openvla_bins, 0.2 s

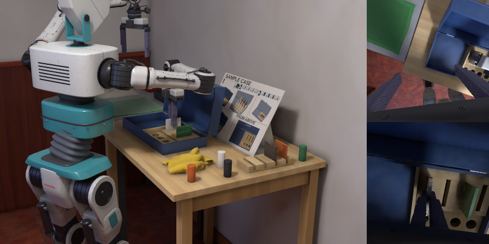R -48 3 2185, 0 95 31, 49 27 -83, 7. L -227 -328 2280, 0 95 31, 83 17 -53, 128. Base. Camera 744, 0 -95 -31

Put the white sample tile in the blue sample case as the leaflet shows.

128 132 129 128 128 128 0 128 128 128 128 128 128 255 128 128 128
